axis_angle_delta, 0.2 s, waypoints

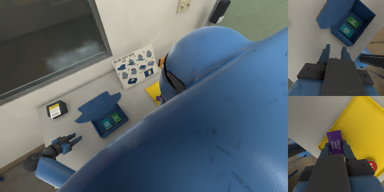R 237 -484 52, 33 23 -91, 55 -83 0, 43. L 459 174 190, 20 -56 -80, -94 -34 1, 39. Base. Head -49 62. Camera 72 -48 922, 31 -35 -88, -75 -66 0

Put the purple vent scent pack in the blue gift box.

right position: 0.0 0.0 0.3; rotation: 0.90 -0.33 0.28 0.2; gripper: 3.4
left position: 0.0 0.0 0.0
base: 0.0 0.0 0.0
head: 0.2 0.0
